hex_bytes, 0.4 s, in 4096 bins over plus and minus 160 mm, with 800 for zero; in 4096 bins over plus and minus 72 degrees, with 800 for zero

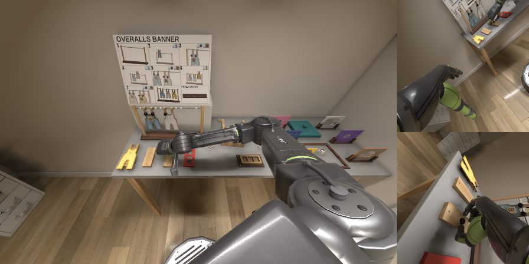R -146 546 402, 7 90 42, -99 0 17, 14, tips 17 26 107, 17 67 108, 6 44 68, -9 41 60, -22 41 54. L -570 323 -54, 1 100 1, -11 1 -99, 96, tips 15 12 123, 21 -106 124, 4 -106 125, -13 -107 122, -28 -104 102. Base. Head -30 44. Camera 562, 0 69 72, 100 0 0

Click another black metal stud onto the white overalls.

7CC7FD784800800800D9F8008008008008008008008068268017FE82B8027FC82F800800800800800800000800800800800800800800800800800800800800800800800800800800800
